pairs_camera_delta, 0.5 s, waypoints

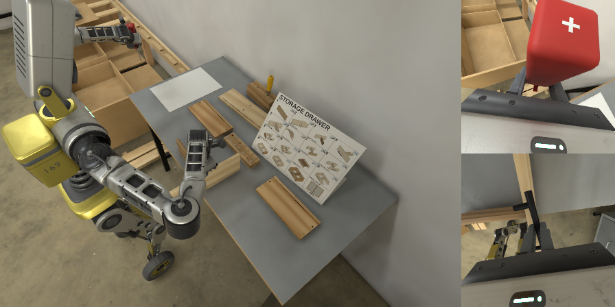R -105 74 999, 0 58 81, 66 61 -44, 11. L -540 -624 1459, -6 -16 98, 100 -7 5, 42. Base. Camera 1001, 0 -60 -80

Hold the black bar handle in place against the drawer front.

R: position x=+0 y=+0 z=+0 grip=-11 | L: position x=-2 y=-1 z=-2 rotation rx=+0.2 ry=+0.1 rz=+0.0 grip=-40 | base forward=+46 left=-4 turn_left=-7.6
